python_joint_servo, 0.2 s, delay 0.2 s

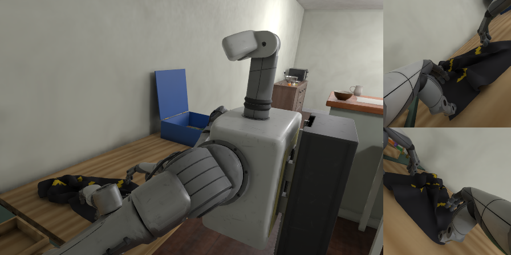R joints 56 60 -103 122 -20 -63 113, 572 -162 812, 39 8 -92, 90 19 40, 65, tips 12 11 134, 25 91 136, 6 91 135, -11 92 131. L joints 40 42 -75 116 -11 -61 80, 596 51 811, 36 -13 -92, -86 33 -38, 64, tips 12 -11 134, 25 -91 135, 7 -91 135, -11 -92 132. Torso joints 692. Base. Camera -96 616 1426, 45 -84 -31, -87 -49 7
right.servo_j([0.984, 1.050, -1.789, 2.135, -0.355, -1.108, 1.968])
right.gripper.move(0.065)
right.move_thumb(0.012, 0.011, 0.134)
right.move_index(0.025, 0.091, 0.136)
right.move_middle(0.006, 0.091, 0.135)
right.move_ring(-0.011, 0.092, 0.131)
left.servo_j([0.698, 0.738, -1.309, 2.021, -0.186, -1.059, 1.403])
left.gripper.move(0.064)
left.move_thumb(0.012, -0.011, 0.134)
left.move_index(0.025, -0.091, 0.135)
left.move_middle(0.007, -0.091, 0.135)
left.move_ring(-0.011, -0.092, 0.132)
torso.move(0.692)
base.move(0.000, 0.000, 0.000)

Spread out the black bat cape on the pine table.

right.servo_j([0.987, 1.056, -1.807, 2.136, -0.368, -1.109, 1.987])
right.gripper.move(0.072)
right.move_thumb(0.011, 0.004, 0.134)
right.move_index(0.025, 0.091, 0.135)
left.servo_j([0.690, 0.726, -1.312, 2.022, -0.198, -1.078, 1.406])
left.gripper.move(0.070)
left.move_thumb(0.011, -0.006, 0.134)
